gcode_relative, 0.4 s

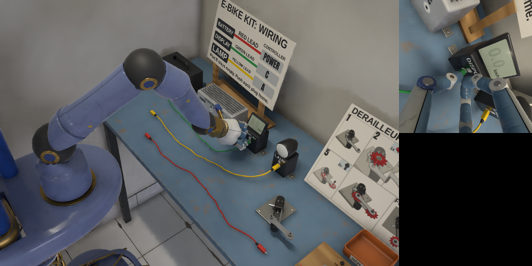R 640 -131 921, 73 2 -68, 38 -85 38, 3, tips 0 -13 146, 1 1 139, -12 7 145. Base. Camera -111 -826 1882, 46 57 -68, 79 -62 1

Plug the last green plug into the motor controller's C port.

G91 G1 X-8.2 Y86.0 Z17.8 A-3.5 B14.6 C10.0 S31.1
M100 (thumb) 0.0 -8.9 0.5
M100 (index) 15.8 8.7 6.0
M100 (middle) -7.3 3.9 1.4
